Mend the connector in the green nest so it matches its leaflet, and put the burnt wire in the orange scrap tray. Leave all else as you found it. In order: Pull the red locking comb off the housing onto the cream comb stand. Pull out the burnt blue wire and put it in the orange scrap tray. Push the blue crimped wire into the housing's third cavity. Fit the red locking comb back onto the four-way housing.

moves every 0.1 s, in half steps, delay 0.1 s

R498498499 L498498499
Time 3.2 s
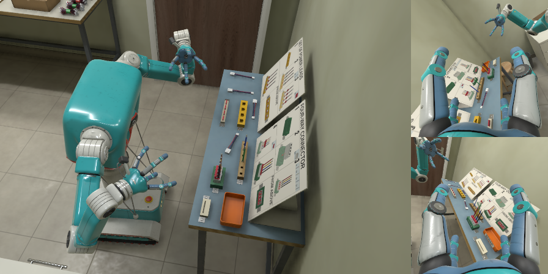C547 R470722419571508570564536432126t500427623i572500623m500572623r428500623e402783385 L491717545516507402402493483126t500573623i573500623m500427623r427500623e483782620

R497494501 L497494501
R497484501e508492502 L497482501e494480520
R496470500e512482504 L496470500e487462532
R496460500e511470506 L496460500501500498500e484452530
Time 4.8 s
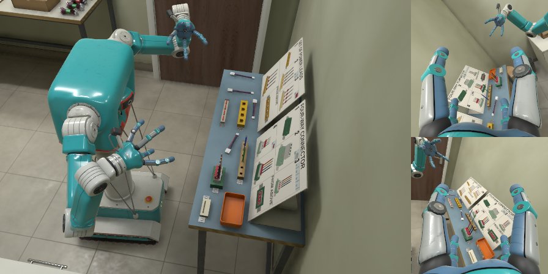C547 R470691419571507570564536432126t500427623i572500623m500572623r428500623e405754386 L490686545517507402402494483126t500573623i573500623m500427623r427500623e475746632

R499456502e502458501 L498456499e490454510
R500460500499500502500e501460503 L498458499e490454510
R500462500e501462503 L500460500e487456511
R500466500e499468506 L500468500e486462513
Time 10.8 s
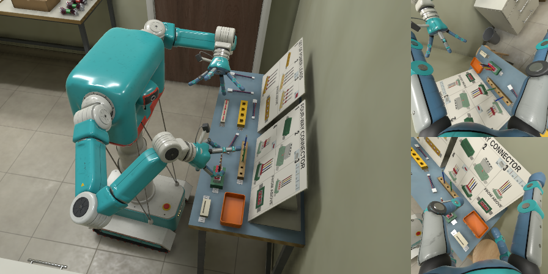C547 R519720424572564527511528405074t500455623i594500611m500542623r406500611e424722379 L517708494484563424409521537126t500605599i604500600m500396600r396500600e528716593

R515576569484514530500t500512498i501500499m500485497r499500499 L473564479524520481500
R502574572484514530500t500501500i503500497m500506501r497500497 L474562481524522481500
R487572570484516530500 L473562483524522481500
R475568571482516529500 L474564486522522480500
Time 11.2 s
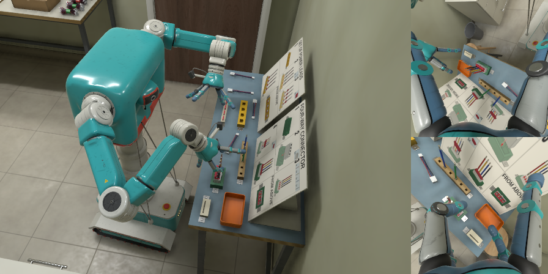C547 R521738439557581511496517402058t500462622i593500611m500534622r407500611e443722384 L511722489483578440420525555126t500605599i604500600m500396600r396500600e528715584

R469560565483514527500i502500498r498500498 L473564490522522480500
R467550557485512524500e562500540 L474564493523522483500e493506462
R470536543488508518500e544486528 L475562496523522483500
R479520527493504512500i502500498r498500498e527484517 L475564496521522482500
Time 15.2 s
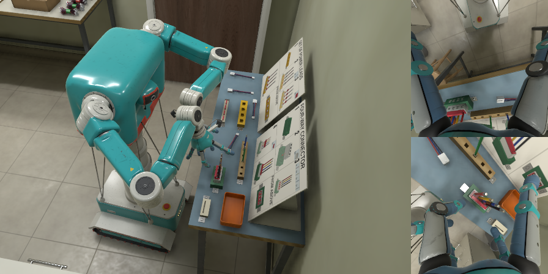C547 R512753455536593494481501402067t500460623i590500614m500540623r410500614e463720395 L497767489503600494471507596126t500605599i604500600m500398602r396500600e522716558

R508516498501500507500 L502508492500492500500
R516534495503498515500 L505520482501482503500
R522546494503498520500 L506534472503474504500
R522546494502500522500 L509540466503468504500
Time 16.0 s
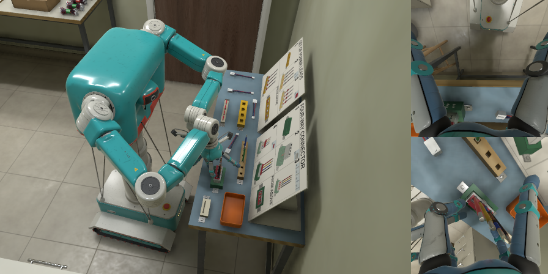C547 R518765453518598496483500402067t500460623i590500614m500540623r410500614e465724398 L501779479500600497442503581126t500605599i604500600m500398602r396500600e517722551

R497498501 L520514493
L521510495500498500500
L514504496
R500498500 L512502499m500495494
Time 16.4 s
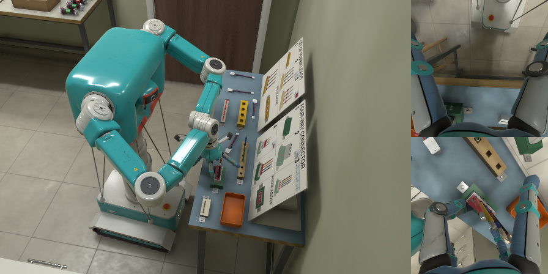C547 R517765453519598496483500402067t500460623i590500614m500540623r410500614e465724398 L504783477500600496440503580126t500605599i604500600m500399604r396500600e516724549

Lm500494492
Lm500492491
Lm500492489
Lm500491488
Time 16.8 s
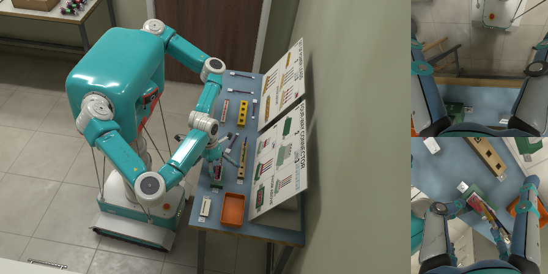C547 R517765453519598496483500402067t500460623i590500614m500540623r410500614e465724398 L504783477501600496440504580126t500605599i604500600m500399604r396500600e516724550

R503498499 Lm500491488
R503500499 Lm500491488
Lm500491487
Lm500490486
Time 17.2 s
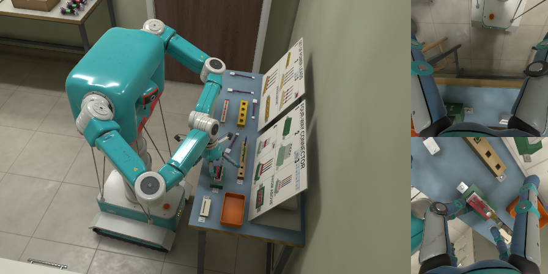C547 R518765453519598496483500402067t500460623i590500614m500540623r410500614e465724398 L504783477501600496441504580126t500605599i604500600m500398602r396500600e516724550

Lm500490486
Lm500490485
R503502499500500504500 Lm500490485
R508512498501500514500 Lm500490484
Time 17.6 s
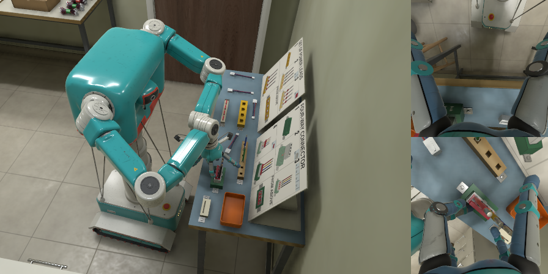C547 R518765453519598496483500402067t500460623i590500614m500540623r410500614e465724398 L504783478501600496441504580126t500605599i604500600m500397602r396500600e516724550

R511522497502500517500 Lm500489484
R508530498501500514500 Lm500489483
R506528497500500509500 Lm500489483
Lm500489482
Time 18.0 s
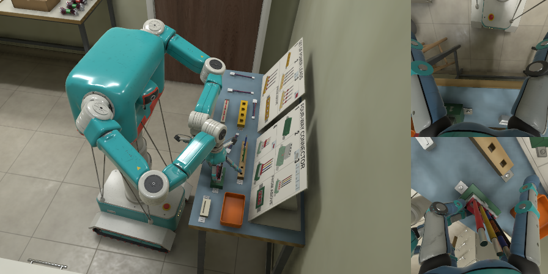C547 R519771452508600497483498402067t500460623i590500614m500540623r410500614e467726401 L504783478501600496441503580126t500605599i604500600m500396601r396500600e516724550

hold
Rt500504500i506500495m500496500r494500495 Lm500489482
Rt500505500m500495500 Lm500489481
Rt500505500i506500495m500495500r494500495
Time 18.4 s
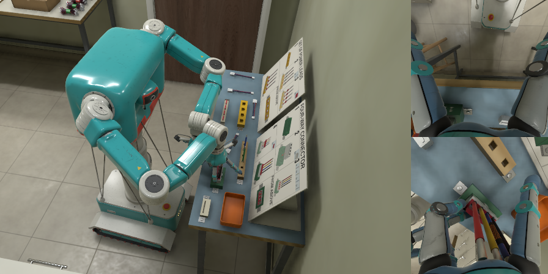C547 R519772452507600497483498401064t500461623i592500613m500539623r408500613e467726401 L504783478501600496441503581126t500605599i604500600m500396601r396500600e516724550

Rt500502500m500495500 Lm500489481
Rt500499500m500495500 Lm500489480
Rm500495500
Rt500507499m500492498 Lm500488480
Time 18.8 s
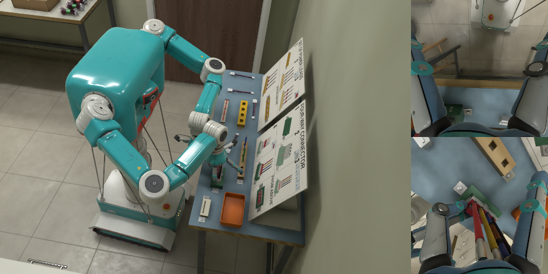C547 R519772452507600497483498402059t500462623i596500609m500534624r404500609e467726401 L504783478501600497441503581126t500605599i604500600m500396600r396500600e516724550

Rt500509498i499500501m500492497r501500501 Lm500488479
Ri498500502m500491497r502500502 Lm500488479
Rt500507498m500492498 Lm500488478
Rt500507499i498500502m500490498r502500502 Lm500488478
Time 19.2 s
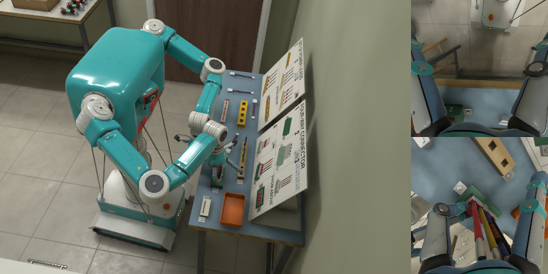C547 R519772452507600497483498402053t500466623i595500609m500532623r405500609e467726401 L504783478501600497441503581126t500605599i604500600m500396600r396500600e516724550

Rt500508498i498500502m500488497r502500502 Lm500488478
Rt500509498m500487496 Lm500488477
Rt500510498i498500502m500485496r502500502 Lm500488477
Rt500511497m500484495 Lm500488476
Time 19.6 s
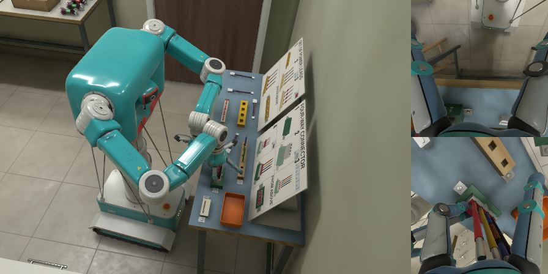C547 R519772452507600497483498402052t500466623i593500611m500532623r407500611e467726401 L504783478501600497441503581126t500605599i604500600m500396600r396500600e516724550

Rt500512497m500483494 Lm500487476
Rt500513497i499500501m500481494r501500501 Lm500487476
Rt500513496m500480493 Lm500487476
Rt500514496i499500501m500478492r502500501 Lm500487476
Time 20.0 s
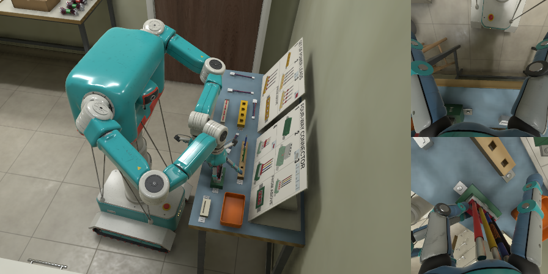C547 R519772452507600497483498402051t500467623i592500612m500532623r408500612e467726401 L504783478501600497441503581126t500605599i604500600m500396600r396500600e516724550

R500500500t500515495m500477491 Lm500488476
R500498500t500516495i498500501m500475491r501500501 Lm500488476
R500494500t500517494m500474489r504500503 Lm500488476
R502490501 Lm500488476
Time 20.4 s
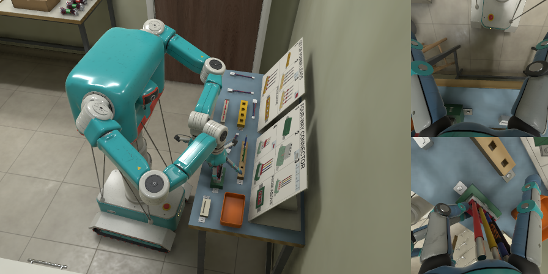C547 R519771452507600497483498402051t500467623i590500614m500532623r409500613e467726401 L504783478500600497441503581126t500605599i604500600m500396600r396500600e516724550

R500486500t500519493i496500502m500472487r502500502 Lm500488476
R498472499501500498500t500520493i494500504m500471487r501500501 Lm500488476
R491462495500500496500t500520492m500469485r501500500 Lm500488476
R470468479498500492500t500521492m500468485r501500500 Lm500488476
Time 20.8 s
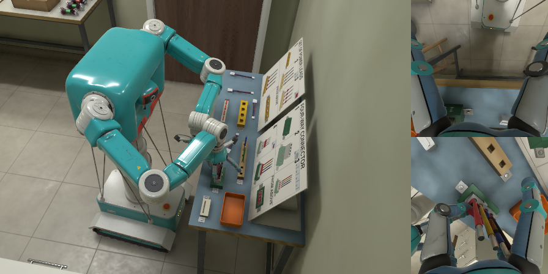C547 R519768452508600497483499402051t500467623i586500616m500531623r412500616e467725401 L504783478501600497441503581126t500605599i604500600m500396600r396500600e516724549

R455476457498502487500t500522491i497500502m500467484 Lm500488476
R458490430499502490500t500523491m500466483r503500502 Lm500488476
R471506410t500524490i498500501m500465482r505500503 Lm500488476
R481522405i498500501m500464481 Lm500488476
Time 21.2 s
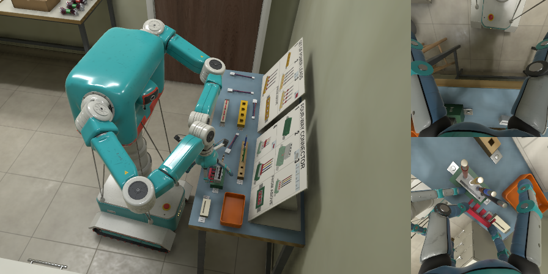C547 R511764441515599496482499402051t500467623i583500618m500531623r415500617e457722392 L504783478501600497441503581126t500605599i604500600m500396600r396500600e515724549

R485534410t500525489i498500501m500463479 Lm500488476
R487536423t500526489i498500501m500462479r503500501 Lm500488476
R491532436t500527488i498500501m500461477r503500501 Lm500488476
R494524456 Lm500488476
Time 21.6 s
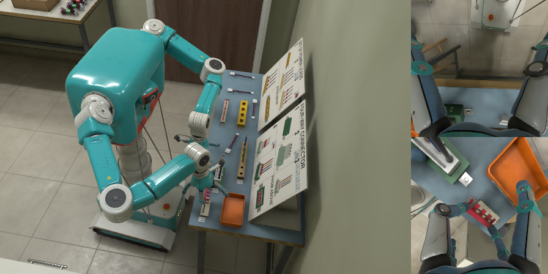C547 R507771423515599496482499402050t500468623i580500619m500531623r420500619e443720383 L504783478501600497441503581126t500605599i604500600m500396600r396500600e516724549

R495514475t500528487i498500501m500459475r502500501 Lm500488476
R499504488 Lm500488476
Rt500530486i498500501m500458473 Lm500488476
Rt500530485i498500501m500457471r502500501 Lm500488477
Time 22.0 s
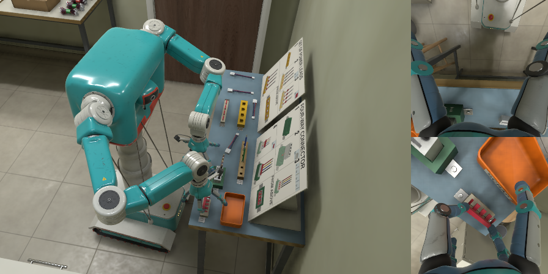C547 R507774418515599496482499402050t500468622i579500620m500531623r422500620e438720381 L504783478500600497441503581126t500605599i604500600m500396600r396500600e515724549

R500500500 Lm500488477
Rt500531485i498500501m500456471r502500501 Lm500488477
Lm500488477
Lm500488477
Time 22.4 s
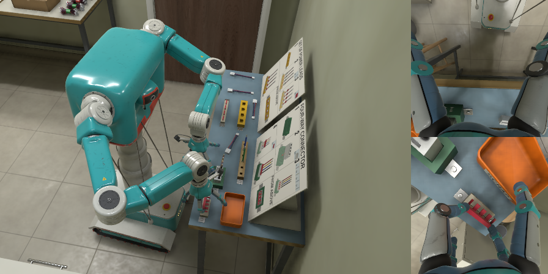C547 R507774418515599496482498402050t500468622i577500621m500532623r424500621e438720381 L504783478501600497441503581126t500605599i604500600m500396600r396500600e515724549

Lm500488477
Lm500488477
Lm500488477
R501500498 Lm500488477
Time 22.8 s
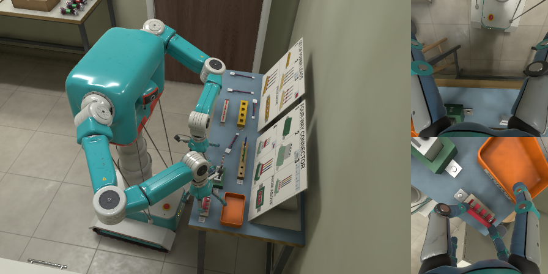C547 R506774418515599496482498402050t500468622i576500621m500532623r424500621e438720381 L504783478500600497441503581126t500605599i604500600m500396600r396500600e515724549

R501508498499498497500 Lm500488477
R500516500 Lm500488477
R499520502499500497500 Lm500488477
R502518501 Lm500488477
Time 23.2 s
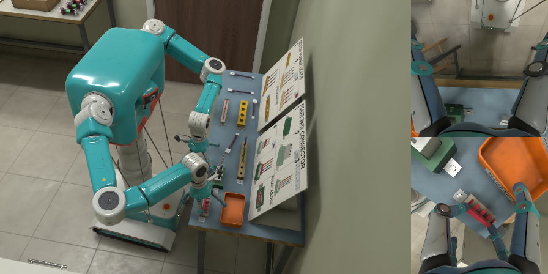C547 R506777418516599495483498402050t500468622i576500621m500532623r424500621e437721381 L504783478501600497441503581126t500605599i604500600m500396600r396500600e515724549

R501510498 Lm500488477
Lm500488477
Lm500488477
Lm500488477
Rt500526489i499500501m500458474 Lm500488477
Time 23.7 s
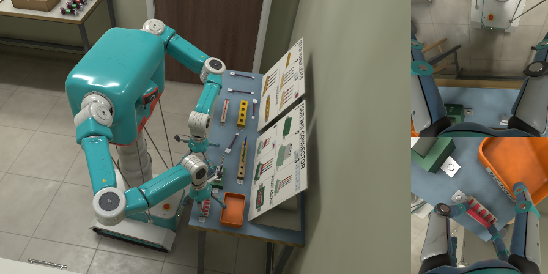C547 R506779418517598495483498402050t500468622i576500621m500532623r424500621e437722382 L504783478500600497441503581126t500605599i604500600m500396600r396500600e515724549

Rt500518494i498500501m500465485r501500501 Lm500488477
Rt500502503m500488499r502500501 Lm500488477
Rt500476505i497500501m500516504r503500501 Lm500488477
Rt500462501m500537501 Lm500488477
Rt500467499m500535500r502500501 Lm500488477
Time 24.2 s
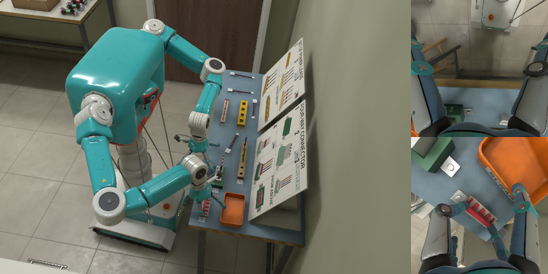C547 R506778418517598495482498402054t500464626i574500622m500531625r426500622e437722382 L504783478501600497441503581126t500605599i604500600m500396600r396500600e515724549

Rt500480496m500527497 Lm500488477
Rt500491497m500516496 Lm500488477
Rm500509497 Lm500488477
R500494500 Lm500488477
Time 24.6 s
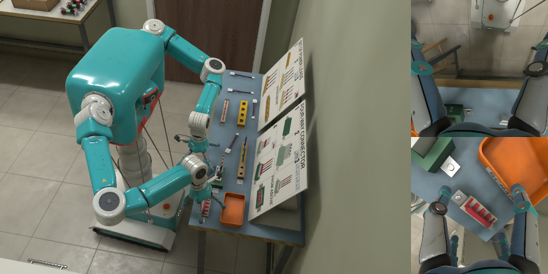C547 R506779418517598495482498402125t500430624i573500623m500568625r427500623e437722382 L504783478501600497441503581126t500605599i604500600m500396600r396500600e515724549

R498474504 Lm500488477
R497448505500502500500t500505500i495500500m500497500r504500500 Lm500488477
R499420511500508496500t500513500i487500500m500488500r512500500 Lm500488477
R505400516501514489500m500488500r512500500 Lm500488477
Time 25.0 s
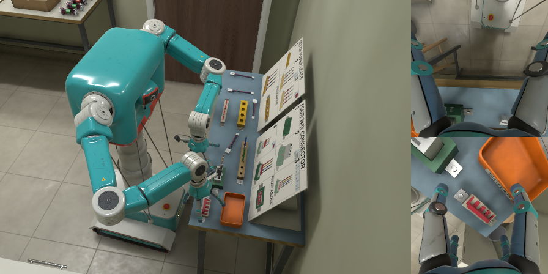C547 R506773418517598495482498402126t500427623i572500623m500572623r428500623e437720381 L504783478501600497441503581126t500605599i604500600m500396600r396500600e515724549

R509392521502520488500t500510500i489500500m500489500r511500500 Lm500488477
R513400527503524490500t500507500i489500500m500490500r511500500 Lm500488477
R520420538504530497500t500506500i488500500m500489500r511500500 Lm500488477
R527444546506534506500t500505500i488500500m500489500r511500500 Lm500488477
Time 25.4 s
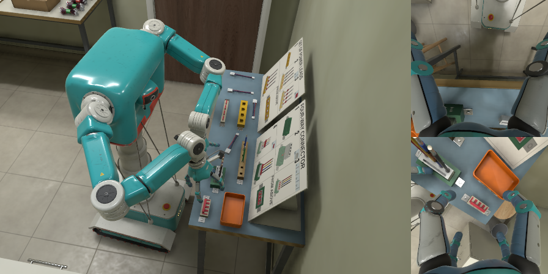C547 R508752423524597493468501405103t500441624i558500623m500558624r442500624e441712381 L504783478501600497441503581126t500605599i604500600m500396600r396500600e515724549

R531468548508534511500t500505500i488500500m500489500r511500500e572484534 Lm500488477
R531484548508534515500t500507500i488500500m500489500r511500500e567470536 Lm500488477
R530494550507534517500t500508500i488500500m500489500r511500500e563462539 Lm500488477
R531498548508532518500t500509500i488500500m500488500r512500500e558464540 Lm500488477
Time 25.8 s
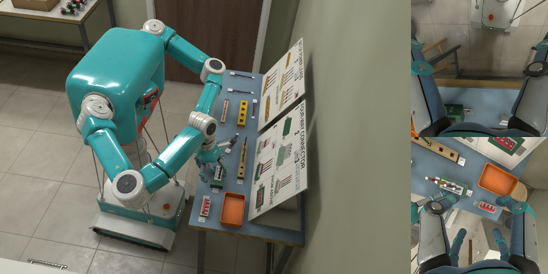C547 R514744433515599493445502417084t500448624i544500623m500545624r455500624e456707388 L504783478501600497441503581126t500605599i604500600m500396600r396500600e516724549

R529504547508530518500t500509500i488500500m500488500r512500500e554476543 Lm500488477
R530504546508530518500t500509500i488500500m500487500r513500500e548476542 Lm500488478
R526502541508528515500t500512500i488500500m500487500r513500500 Lm500488478
R522502535507524513500t500513500i487500500m500487500r513500500 Lm500488478
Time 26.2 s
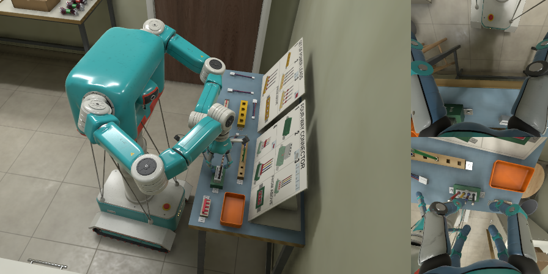C547 R520744444500600496427497432060t500459624i530500623m500532624r468500624e468701397 L504783478500600497441503581126t500605599i604500600m500396600r396500600e515724549

R514502524504516509500t500513499i494500499m500493499r507500499 Lm500488478
R509500514502508505500t500514499i494500499m500493499r507500499 Lm500488478
Rt500506499i495500498m500494498r506500498 Lm500488478
Rt500512495i480500491m500480491r520500491 Lm500488478
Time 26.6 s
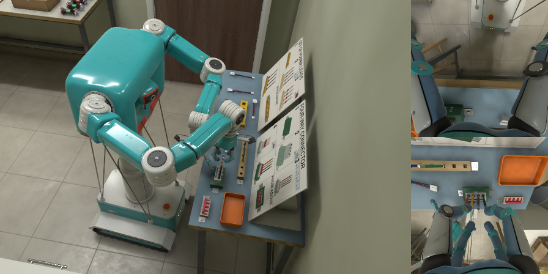C547 R523745449492600500419493442033t500474623i520500623m500521623r479500623e473701403 L504783478500600497441503581126t500605599i604500600m500396600r396500600e515724549

Rt500505500i499500500m500499500r501500500 Lm500488478
Rt500503501i503500502 Lm500488478
R502498501 Lm500488478
Rt500507496i490500495m500490495r510500495 Lm500488478
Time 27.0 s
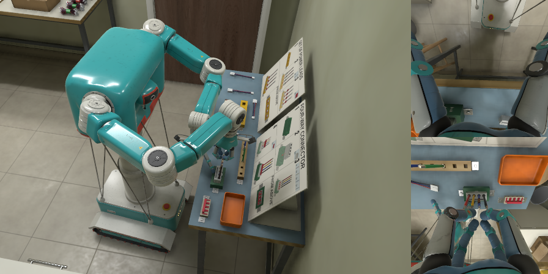C547 R523745449492600500419493442017t500482622i513500621m500513621r487500621e473701403 L504783478500600497441503581126t500605599i604500600m500396600r396500600e515724549

Rt500501500i502500501m500502501r498500501 Lm500488478
Rt500499501 Lm500488478
R501502498i507500503 Lm500488478
R503514499502502501500t500498501 Lm500488478
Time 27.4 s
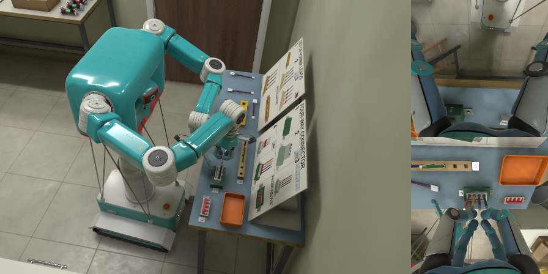C547 R524745449492600500419494442016t500484622i514500622m500514622r486500622e474701403 L504783478500600497441503581126t500605599i604500600m500396600r396500600e515724549

R503526499 Lm500488478
R503534499 Lm500488478
R500538500 Lm500488478
R498536499 Lm500488478
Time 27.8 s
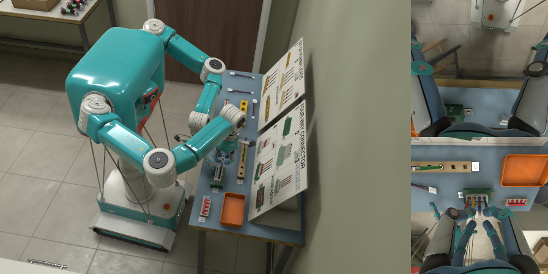C547 R524750449491600501418494443022t500482623i517500623m500518623r483500623e473704403 L504783478500600497441503581126t500605599i604500600m500396600r396500600e515724549

R498530499 Lm500488478
R500518500 Lm500488478
Lm500488478
Lm500488478
